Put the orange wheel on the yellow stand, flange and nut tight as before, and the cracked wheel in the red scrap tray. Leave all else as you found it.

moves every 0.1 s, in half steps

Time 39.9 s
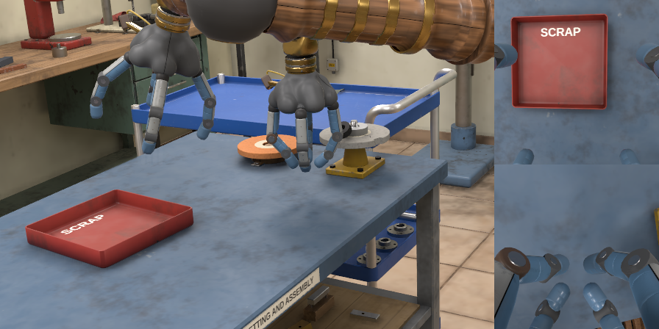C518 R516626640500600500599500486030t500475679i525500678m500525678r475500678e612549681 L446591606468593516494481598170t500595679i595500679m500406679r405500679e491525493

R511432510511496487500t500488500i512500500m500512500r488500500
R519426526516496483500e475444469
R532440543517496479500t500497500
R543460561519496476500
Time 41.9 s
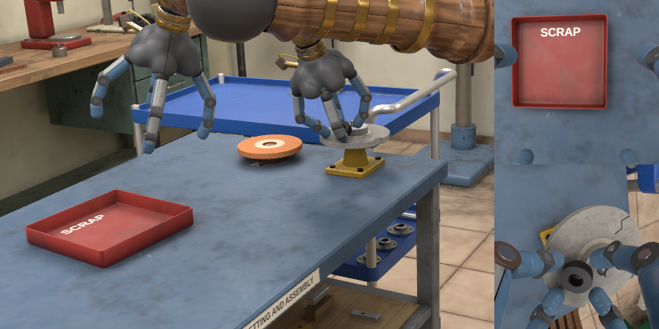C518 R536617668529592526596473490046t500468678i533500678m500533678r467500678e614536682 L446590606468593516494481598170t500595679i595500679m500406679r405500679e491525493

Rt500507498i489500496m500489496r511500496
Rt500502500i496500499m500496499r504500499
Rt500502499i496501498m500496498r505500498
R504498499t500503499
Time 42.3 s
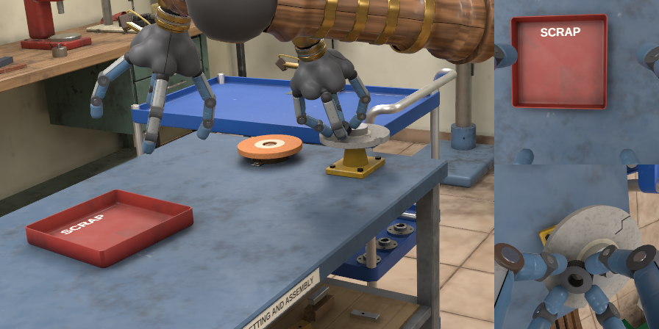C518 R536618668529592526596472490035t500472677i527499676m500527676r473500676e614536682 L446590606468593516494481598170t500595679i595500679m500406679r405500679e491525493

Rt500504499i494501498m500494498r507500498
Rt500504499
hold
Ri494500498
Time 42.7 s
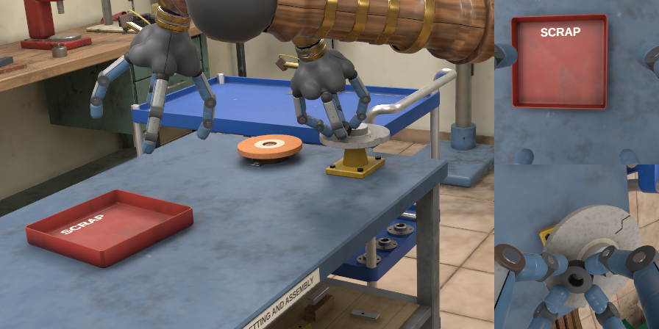C518 R536617668529592526596472490034t500473677i526500676m500526676r473500677e614536682 L446590606468593516494481598170t500595679i595500679m500406679r405500679e491525493

hold
hold
R502494499497500503500e499492498
R502486499494502508500e511494510
R502484499488504516500e528498526
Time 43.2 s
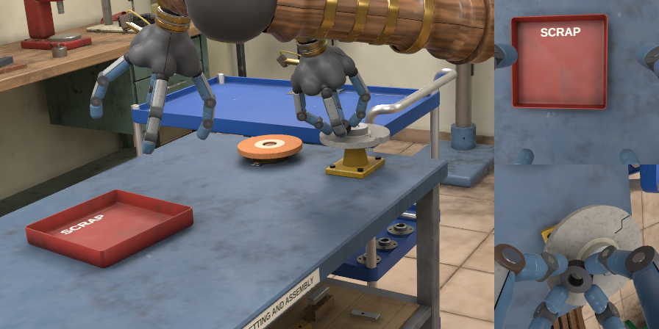C518 R536616668526594523597476489034t500473677i526500676m500526676r473500677e616534683 L446591606468593516494481598170t500595679i595500679m500406679r405500679e491525493

R503490497483504521500
R501490498480506526500
R499492498478506527500
R499494496478506525500
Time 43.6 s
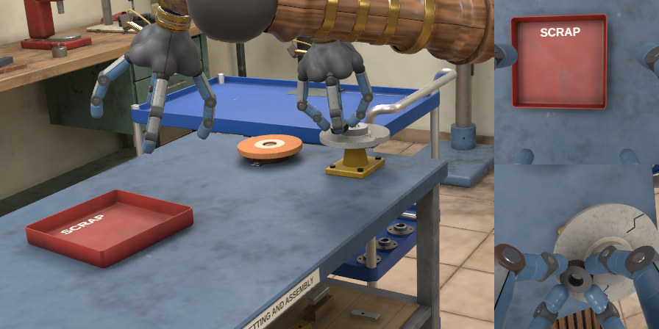C518 R535615667508599508599493488034t500473677i526500676m500526676r473500677e627536693 L446590606468593516494481598170t500595679i595500679m500406679r405500679e491525493

R498494494479506522500r507501496
R499496496487504514500
hold
Rr506500497
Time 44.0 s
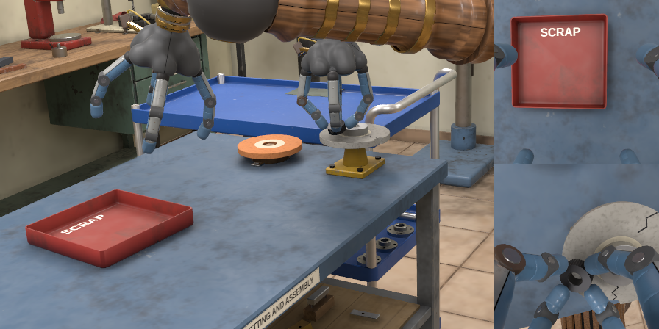C518 R534614666500600500599500486029t500475676i524500675m500524675r477500674e633539698 L446590606468593516494481598170t500595679i595500679m500406679r405500679e491525493

Rt500504498i493501497m500493497r506500498
Rt500502499
Rt500496503i507500504m500507504r492500505
R506498500t500498504i505500505m500505505r495500505
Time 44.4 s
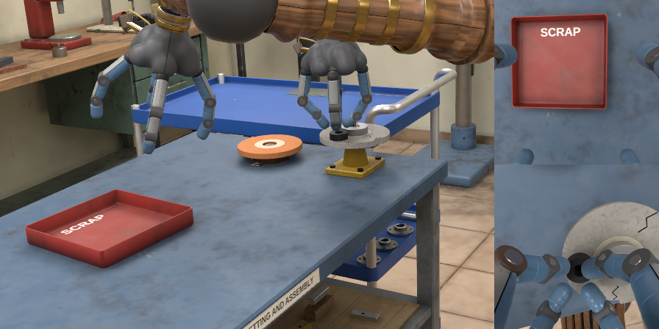C518 R534614666500600500599500486029t500475677i523500676m500523676r476500676e634539698 L446590606468593516494481598170t500595679i595500679m500406679r405500679e491525493

R506498500t500499503
Rt500501500i499500500m500499500r501500500
Rt500501500i499500500m500499500r501500500
hold
Rm500500501
Rt500498500i502500501m500502501r498500501
R502498499500496500500t500492500i508500500m500508500r493500500
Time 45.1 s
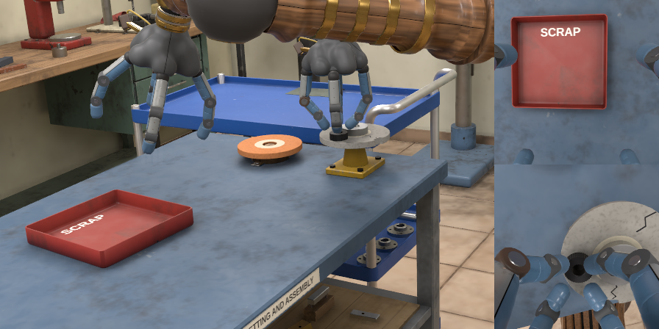C518 R534614666500600500599500486031t500475679i525500679m500525679r475500679e634539698 L446590606468593516494481598170t500595679i595500679m500406679r405500679e491525493

R501500498500488500500t500489500i511500500m500511500r489500500
R501502496500484500500
R501502496501484502500
R501504498501490502500
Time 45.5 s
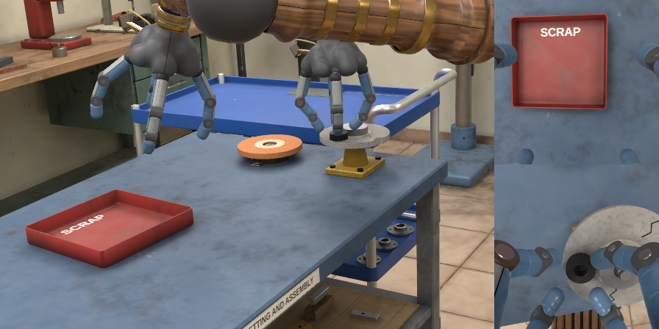C518 R534615665500600500600500496051t500464679i535500678m500535679r465500679e633540698 L446591606468593516494481598170t500595679i595500679m500406679r405500679e491525493

R502504499500496500500
R502506501
R502506499
R502508499
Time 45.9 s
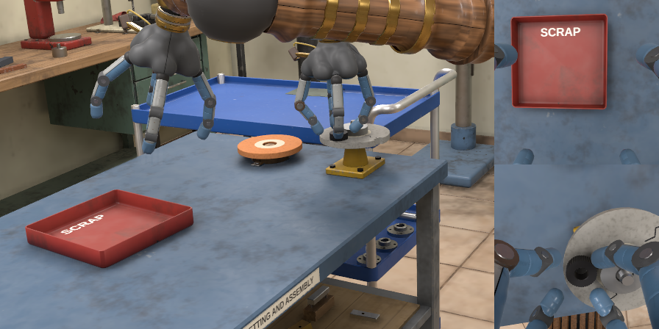C518 R534617665500600500600500498052t500464679i536500679m500536679r464500679e633541698 L446590606468593516494481598170t500595679i595500679m500406679r405500679e491525493

R504508499
R504508499
R504508499t500501500m500499500r501500500
R504506501
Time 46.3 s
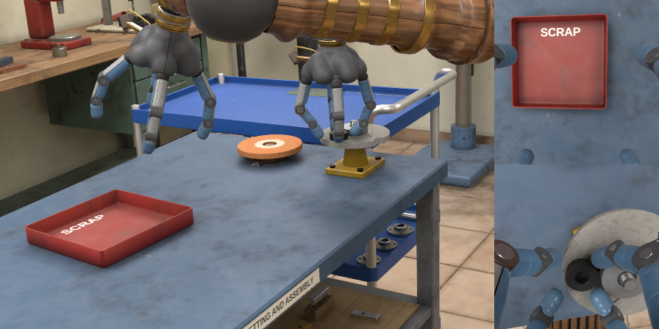C518 R534619665500600500600500498052t500464679i536500679m500536679r464500679e633543698 L446590606468593516494481598170t500595679i595500679m500406679r405500679e491525493

R504504501t500504498i495500498m500495498r505500498
R504502501t500503500i497500500m500497500r503500500
R505500503t500504500i496500500m500496500r504500500
Rt500503501i497500501m500497501r503500501
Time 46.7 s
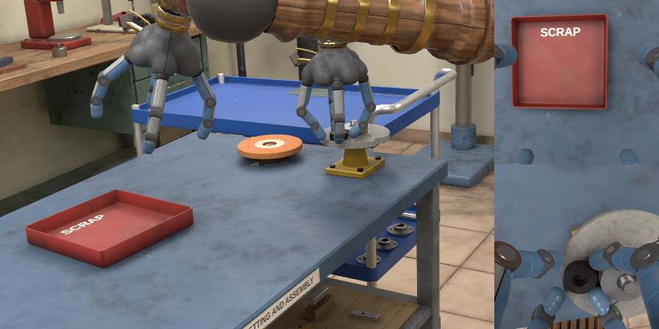C518 R534620666500600500600500498045t500468678i532500678m500532678r467500678e634543698 L446590606468593516494481598170t500595679i595500679m500406679r405500679e491525493

R504500501t500504501i497500501m500497501r504500501
Rt500504500i496500500m500496500r504500500
Rt500505500i496500500m500495500r500499500
Ri495500500m500495500
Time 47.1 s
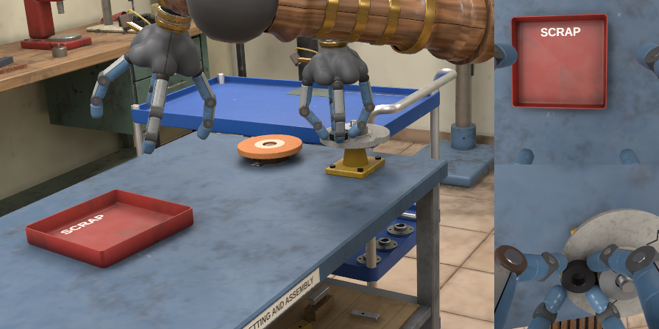C518 R534619666500600500600500498038t500472679i530500679m500529679r470500679e634543698 L446590606468593516494481598170t500595679i595500679m500406679r405500679e491525493

Rt500502499i496500498m500497498r505500498
Rt500505497i493500496m501493496r509500496
Ri492500495m501492495r510500496
R504500499t500507497i491500496m501490496r509500497
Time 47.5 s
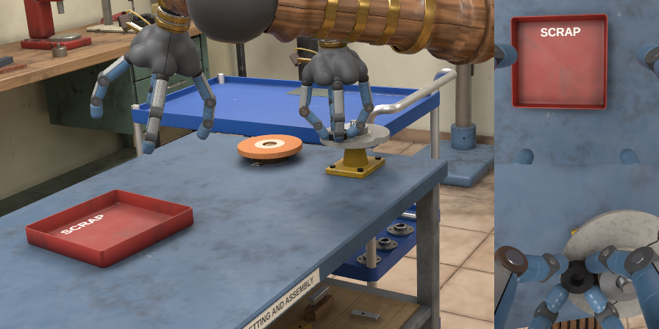C518 R534620666500600500600500498034t500474678i527500678m499527678r473500677e634543698 L446591606468593516494481598170t500595679i595500679m500406679r405500679e491526493

Rt500508497i490500496m501490496r509500497
Rm501489496
hold
R501492498e495492495
R500484494
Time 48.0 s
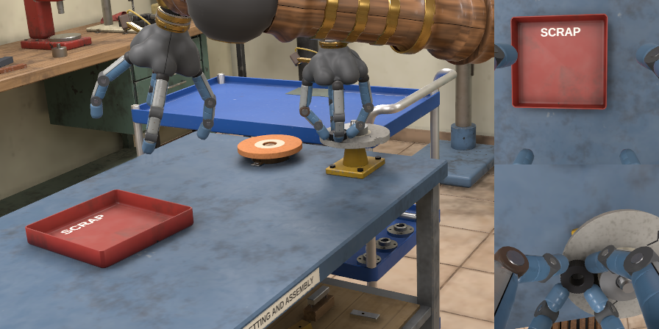C518 R534619666500600500600500498033t500474679i527499678m499527678r474500678e634542698 L446591606468593516494481598170t500595679i595500679m500406679r405500679e491526493

R487482475i490501496m501491496
R469486454500502500500t500505497i493501497m501493497r506500497
R456494437500504500500t500506497i492501497m501492496r507500497e443500459
R452500428500506500500t500507497i491500496m501490496r508500496e435502451
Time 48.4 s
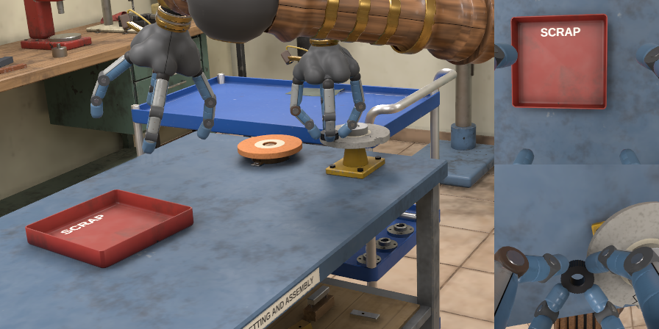C518 R528617657500600500600500497033t500474678i527500678m499527679r474500678e626541693 L446590606468593516494482598170t500595679i595500679m500406679r405500679e491526493

R454510428500508500500i489500495m502489495r510500495e437508449
R457526431501510502500t500508496
R465548445501510502500
R478568463501508502500i489501495m501489495r509499496
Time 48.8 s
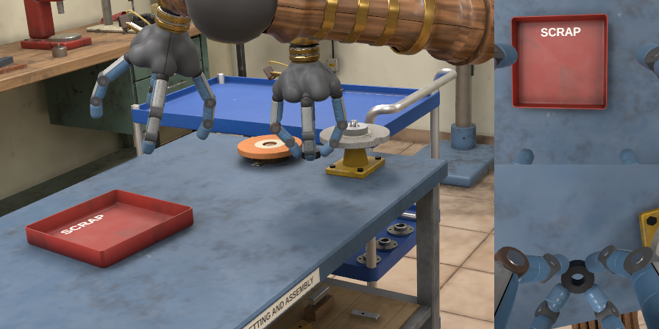C518 R517623643501600500599499490033t500475678i527500678m500527678r475500678e614545683 L446590606468593516494481598170t500595679i595500679m500406679r405500679e491525493

R490574480501506502500e480540480
R498568492501504502500e491536488
R502550499e497532495 Le496504507
R504534501e497524497
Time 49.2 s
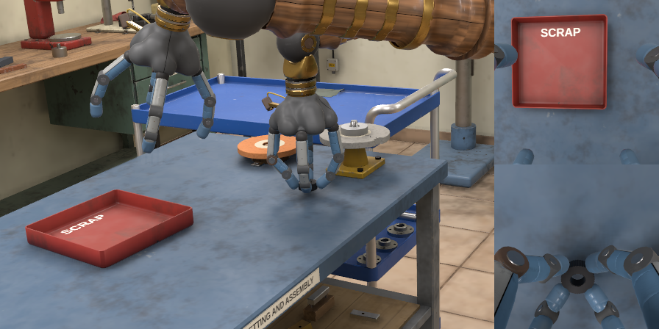C518 R516638640500600500599500486033t500475678i527500678m500527678r475500678e611553680 L446590606468593516494482598170t500595679i595500679m500406679r405500679e491525493

R504518501e499516498
Re497506497
hold
hold
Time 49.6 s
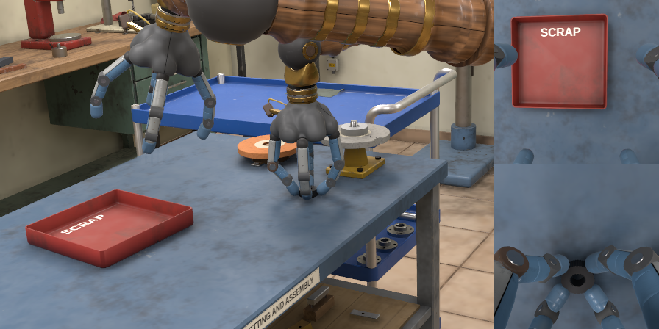C518 R516640640500600500599500486033t500475678i527500678m500527678r475500678e611555680 L446591606468593516494481598170t500595679i595500679m500406679r405500679e491526493

Rt500506497i490501495m501490495r508499496
R504496499t500503499i496500498m500496498r504500498
Rt500499500i501500500m500501500r499500500
R502490499
R502470499t500499500i501500500m500501500r499500500
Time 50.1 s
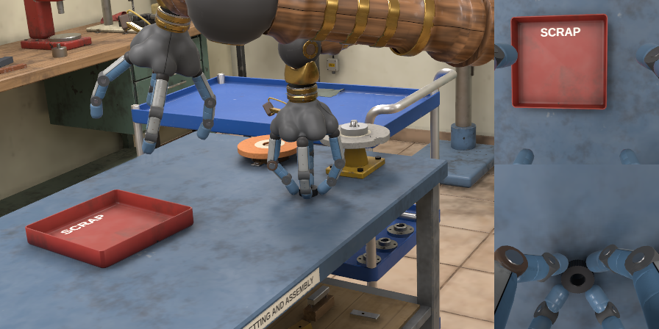C518 R516640640500600500599500486036t500473679i529500679m500529679r473500678e611554680 L446590606468593516494481598170t500595679i595500679m500406679r405500679e491526493

R504444499t500499500i501500500m500501500r499500500e498470499
R504418499t500497500i503500500m500503500r497500500e500458500
R505402503t500490500i509500500m500509500r490500500e502450499
R514400515t500485500i514500500m500514500r485500501e510452508
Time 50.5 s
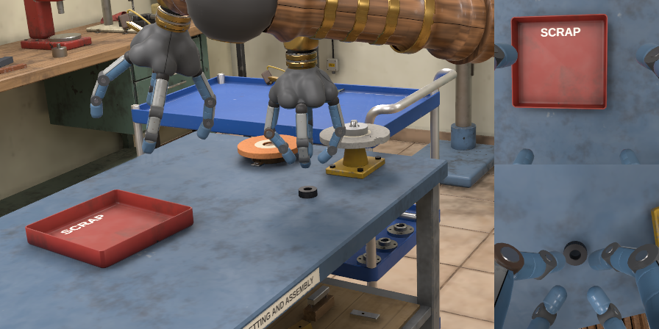C518 R516621641499600501599501486047t500467679i534500678m500534679r468500678e612545682 L446591606468593516494481598170t500595679i595500679m500406679r405500679e491525493

R527408530t500486500i513500500m500513500r485500501e524458519
R546434554t500491500m500509500e543466536
R563468574e559488550
R568488585i502500500e568496554
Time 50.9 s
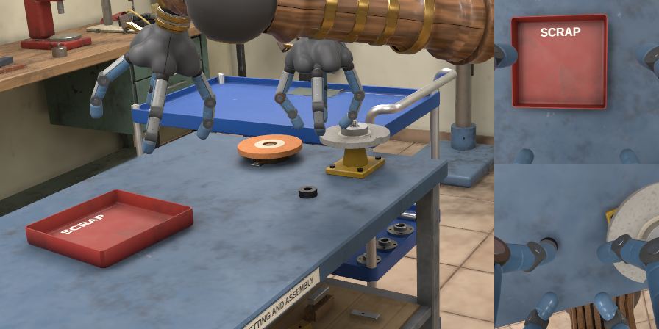C518 R527609654499600501599501486070t500455679i544500679m500544679r455500679e623537690 L446590606468593516494481598170t500595679i595500679m500406679r405500679e491525493

R568496585e569496550
R570500585e571504547
R567502581e572506543
R552524561e551516530
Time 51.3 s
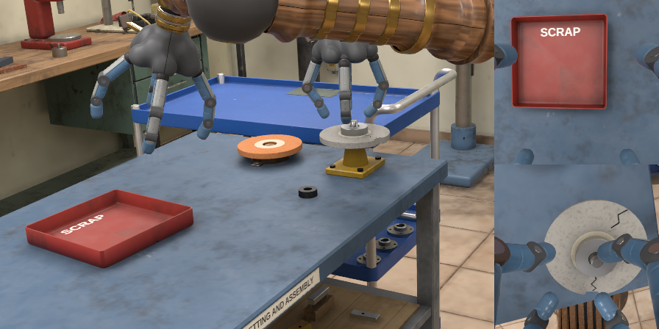C518 R541610672499600500599501486070t500455679i545500679m500545679r455500679e640537701 L446591606468593516494481598170t500595679i595500679m500406679r405500679e491526493

R533544539499502498500t500502500i498500500m500498500r503500500e525526516
R517546518i497500499m500497499r503500499e510528508
R507538504t500506498i492500497m500491497r509500497e501524502
R502520499t500499500i501500500m501500500r501500500
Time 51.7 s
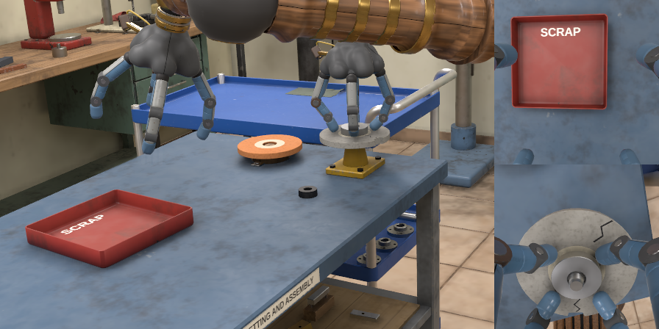C518 R544619675500600500599500486061t500459678i540500677m500540677r460500677e645542704 L446591606468593516494481598170t500595679i595500679m500406679r405500679e491526492

Rt500504499i495500499m500495499r506500499
Rt500499501i502500502m500502502r497500502
Rt500501500i498500500m500498500r502500500
Rt500505499i493500498m500493498r507500498
Rt500503501i497500501m500497501r504500501
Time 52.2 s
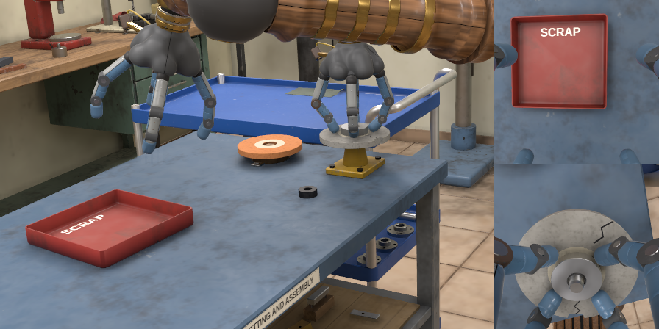C518 R544619675500600500599500486059t500460678i539500677m500538678r462500678e645542704 L446590606468593516494481598170t500595679i595500679m500406679r405500679e491525493

Rt500503501m500498501r499500501
Rt500499501i504500502m500503501r497500501
Rt500502499i496500498m500495498r506500498
Rt500507497i489500495m500488495r513500495
Rt500513495i481500493m500481493r520500492
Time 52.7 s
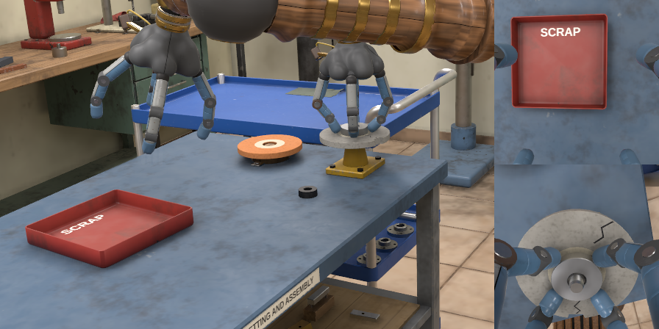C518 R544619675500600500599500486054t500463678i537500678m500537678r464500678e644542704 L446591606468593516494481598170t500595679i595500679m500406679r405500679e491526493

Ri483500494
Rt500511496
Rt500510496
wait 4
R501498498
hold
hold
R502484499 L535502524499500498500
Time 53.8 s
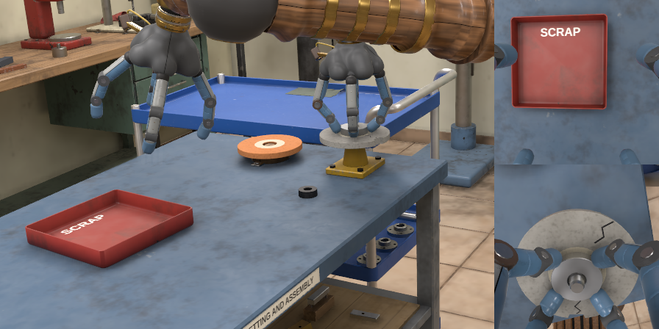C518 R544620675500600500599500486052t500464678i536500678m500536678r464500678e644542704 L446590606468593516494481598170t500595679i595500679m500406679r405500679e491525493

R502470499 L569508548499500496500
R502454499 L586512560501500496500
R503442505501500502500e501472498 L591512561505502497500
R509446535503502503500e513468503 L593512560507502496500
